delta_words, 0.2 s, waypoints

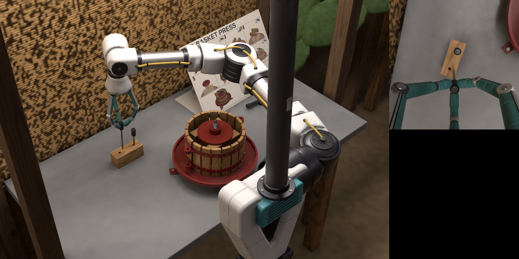R -261 1232 1427, -5 100 0, 48 2 -88, 11, tips 0 -10 199, 10 6 199, -11 7 199. Base. Camera 1422, -1 66 75, 100 1 0

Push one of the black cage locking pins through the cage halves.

R right 47 up 24 near 20 cw 4 tipright 1 close 11t500510496i487492494m514492494 B500500500
